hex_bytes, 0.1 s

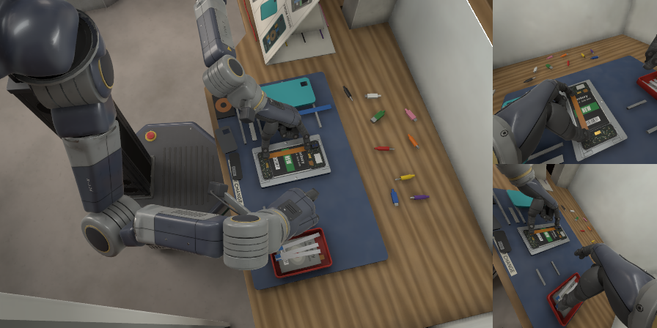R 50 802 205, 0 100 0, 73 0 68, 96, tips 15 -12 123, 24 105 124, 6 106 125, -10 41 65, -21 39 60. L 62 882 390, 10 88 -47, -98 1 -19, 57, tips 19 2 124, 16 -96 125, 6 -45 63, -10 -42 56, -22 -42 51. Base. Camera 920, -3 93 37, 100 4 0

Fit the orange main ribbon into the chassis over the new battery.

80080080080080080000080080080080080080080080080080080080080080080080E7FF7EB80080080069E7FF8727F38017987E68007E681C80180A83380C819828800800800
